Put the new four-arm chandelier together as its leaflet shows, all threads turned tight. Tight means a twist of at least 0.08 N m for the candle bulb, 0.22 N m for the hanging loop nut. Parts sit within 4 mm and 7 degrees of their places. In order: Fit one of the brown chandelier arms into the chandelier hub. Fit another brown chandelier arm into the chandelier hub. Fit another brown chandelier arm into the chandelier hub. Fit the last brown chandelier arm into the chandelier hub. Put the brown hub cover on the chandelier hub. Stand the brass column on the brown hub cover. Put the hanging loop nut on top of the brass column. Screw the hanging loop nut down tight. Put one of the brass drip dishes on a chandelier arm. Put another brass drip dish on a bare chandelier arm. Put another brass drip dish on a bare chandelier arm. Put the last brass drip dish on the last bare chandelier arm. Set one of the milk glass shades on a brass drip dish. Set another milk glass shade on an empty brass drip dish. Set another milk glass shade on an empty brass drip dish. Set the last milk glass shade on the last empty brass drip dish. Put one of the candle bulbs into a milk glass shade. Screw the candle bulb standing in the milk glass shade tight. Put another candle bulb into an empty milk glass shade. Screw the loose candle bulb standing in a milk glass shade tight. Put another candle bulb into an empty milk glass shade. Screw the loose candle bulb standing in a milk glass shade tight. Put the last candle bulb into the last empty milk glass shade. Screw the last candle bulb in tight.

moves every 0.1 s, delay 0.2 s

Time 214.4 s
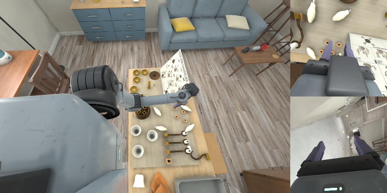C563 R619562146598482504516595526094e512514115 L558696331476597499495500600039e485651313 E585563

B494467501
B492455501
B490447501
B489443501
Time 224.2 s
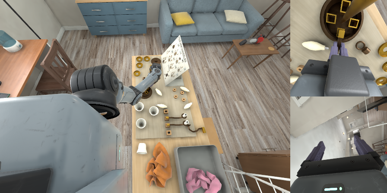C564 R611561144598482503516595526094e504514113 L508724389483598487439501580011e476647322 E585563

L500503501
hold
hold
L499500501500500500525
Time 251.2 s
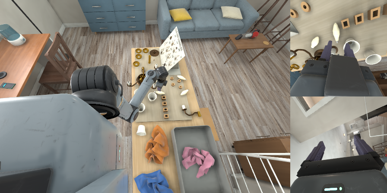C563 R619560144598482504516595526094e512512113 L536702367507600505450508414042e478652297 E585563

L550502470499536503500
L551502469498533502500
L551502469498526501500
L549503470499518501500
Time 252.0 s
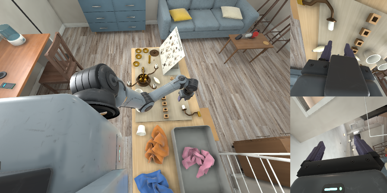C563 R619560144598482504516595526094e512512113 L578705342500600499401500486042e500643311 E585563

L507510496
L502503499
hold
hold
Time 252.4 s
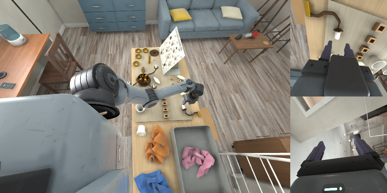C563 R619560144598482504516595526094e512512113 L587710337500600499401499487042e506639314 E585563

L502513500
L503526500
L502531500501500500500
L501532500
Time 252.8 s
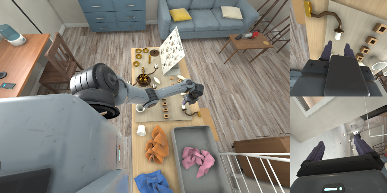C563 R619560144598482504516595526094e512512113 L587712337500600499401500487042e506639315 E585563

L501532500
L500528501
L500522501
L500517500
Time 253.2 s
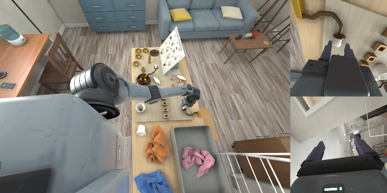C563 R619560144598482504516595526094e512512113 L587727337499600499401499487042e510635318 E585563

L501509500
hold
L500500500
hold
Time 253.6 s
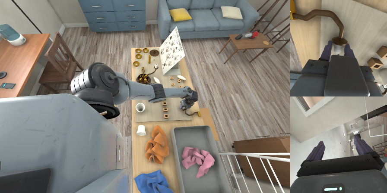C563 R619560144598482504516595526094e512512113 L587734337500600499401500487042e515631318 E585563

hold
hold
L500500500500500500460
L500500500500500500460
L500500500500500500460
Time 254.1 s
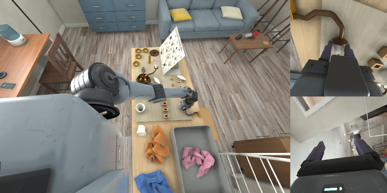C563 R619560144598482504516595526094e512512113 L587734337500600499401500487042e515631318 E585563

L500500500500500500460
hold
hold
L500491500
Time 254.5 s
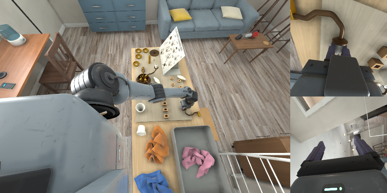C563 R619560144598482504516595526094e512512113 L587734337500600499401500487023e515631318 E585563

L500475500
L501458500
L501444500e481515493
L500439500
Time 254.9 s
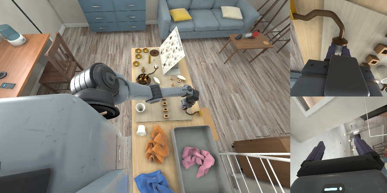C563 R619560144598482504516595526094e512512113 L587727337500600500401500487023e511634318 E585563

L499443500
L500456501
L501472501
L500486500
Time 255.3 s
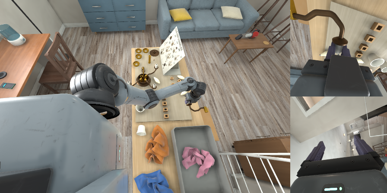C563 R619560144598482504516595526094e511512113 L587702337501600500401501487023e506639313 E585563

hold
hold
hold
L501499500
hold
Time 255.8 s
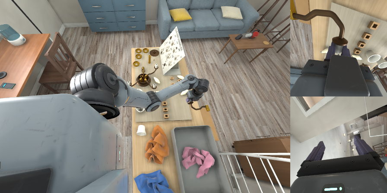C563 R619560144598482504516595526094e511512113 L587696337500600500401500487023e508639309 E585563

hold
L501499499
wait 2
L500500500
B500501500
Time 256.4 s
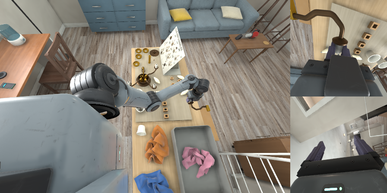C563 R619560144598482504516595526094e511512113 L588696337500600500401500487023e508639309 E585563

B498505500
B496513500
B493523500
B490532499
B487540499
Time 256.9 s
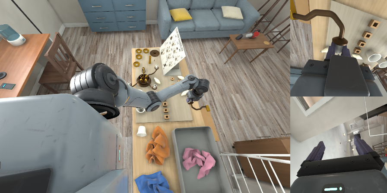C565 R617561145598482504516595526094e510514114 L586698338500600500401500487023e508640310 E585564

B485547499
B483554499
B481558499
B480561500
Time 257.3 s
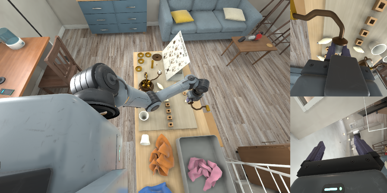C564 R612560145598482503516595525094e505512113 L584696338500600500401500489023e506639309 E585563

B480563500
B480563499
B480562499
B481560499
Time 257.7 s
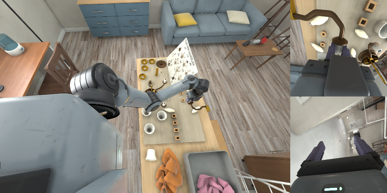C564 R614558147598482503516595526094e507510113 L584695340500600500401500488023e506637309 E585563

B482557499
B483552499
B485546499
B488538499
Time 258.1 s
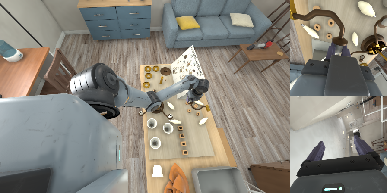C563 R616560149598482503516595526094e510512116 L587696342500600500401500488023e509639313 E585563

B490530500
B493521500
B496512500
hold
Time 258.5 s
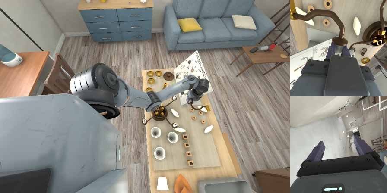C563 R614556148598482503516595526094e507508117 L585692341500600500401500488023e506635313 E585563

hold
L487495502501502498500 B500500500
L473490506502504495500
L463490509506508491500
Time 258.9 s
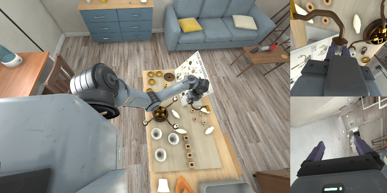C564 R616559145598482503516595526094e509512114 L587695338500600500401500488023e508639311 E585563

L461488510510512486500
L463487512513515484500
L468488513514516483500
L475488511515515484500e411498556
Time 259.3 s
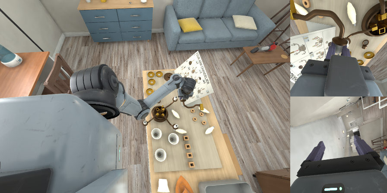C564 R616559145598482504516595526094e509512114 L571690342518598510402518504023e492647302 E585563

L478490507514514486500e407480569
L482492503514513487500e418461572
L484493503513512488500e436449568
L485494504513511488500e453446559
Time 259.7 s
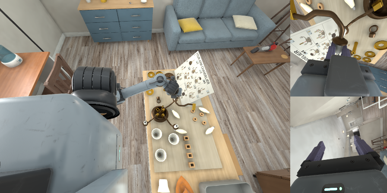C564 R616559145598482504516595526094e509512114 L559685346542587525411534530023e456647322 E585563

L485496504514510488500e466455540
L483497505515510489500e472472516
L482497506516509490500e475485500
L480499508519508489500e478490494
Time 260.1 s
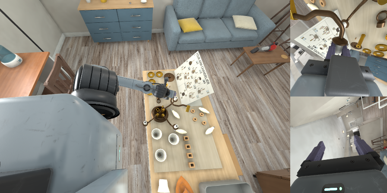C564 R616559145598482504516595526094e509512114 L553683347561572533424540552023e434626345 E585563

L476500509522508487500e479494490
L473503509525508486500
L471505509526507487500
L470507508526506487500
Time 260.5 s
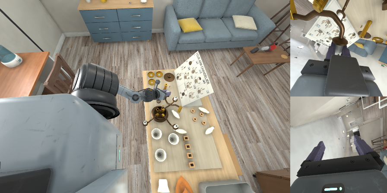C564 R616560145598482504516595526094e509512114 L543682350576549542439533572023e423621344 E585563

L467508507526504487500
L463510507523503489500
L461512507520502491500
L463514507514501494500
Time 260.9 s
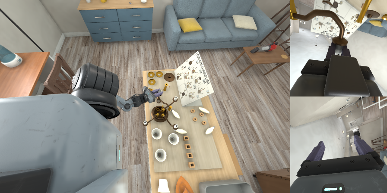C564 R616559145598482504516595526094e509512114 L529685353586516548450512586023e417623335 E585563

L467517505506500497500
L475519505
L483519504
L492514502
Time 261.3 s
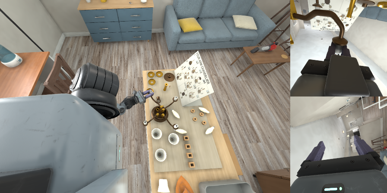C564 R616559145598482504516595526094e509512115 L513692356588501548452500588023e415627327 E585563

L498506500500500500500
hold
hold
L500500500
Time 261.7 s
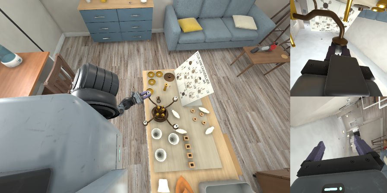C564 R616559145598482503516595526094e509512115 L510697356588501548452500588023e415629323 E585563

L500502501
L500504501500500499500
L500505501
L500506500
L500506500
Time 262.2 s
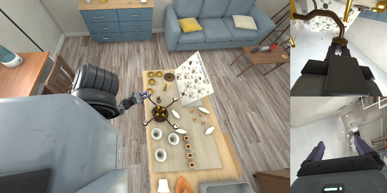C564 R616559145598482503516595526094e509512114 L510698357588501548452500588023e416630323 E585563

L500506500
L501505500
L501506500
L501500499500500500500
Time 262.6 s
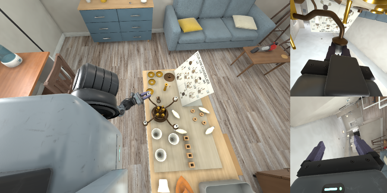C564 R616559145598482503516595526094e509512114 L510701357588500548452501588023e417632321 E585563

L501498498501500501500
hold
hold
hold
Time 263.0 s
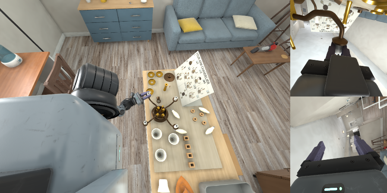C564 R616559145598482503516595526094e509512114 L510701357588500548452501588023e418632321 E585563

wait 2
L501499500501500501500
L501497500
L500496500
L499496500
L500500500
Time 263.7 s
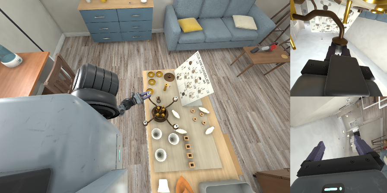C564 R616559145598482503516595526094e509512114 L510700357588501548452500588023e417631322 E585563

L500503500
L500505500
L500505500
L501506500
